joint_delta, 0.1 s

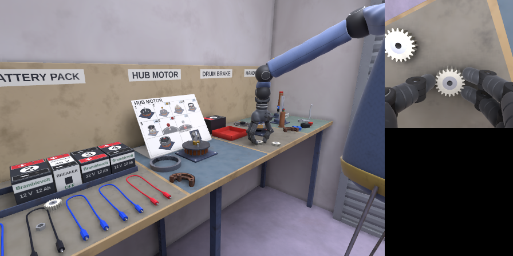R joints 100 26 -124 89 -60 8 67, 836 -171 23, 1 0 -100, 8 100 0, 38, tips 0 -31 177, 15 29 178, -15 29 178. Torso joints 715. Base. Camera -87 535 386, 92 -31 -25, -33 -95 -2

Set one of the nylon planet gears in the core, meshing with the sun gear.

R500500500500500499500483t500512496i500490498m500490498 B500500500
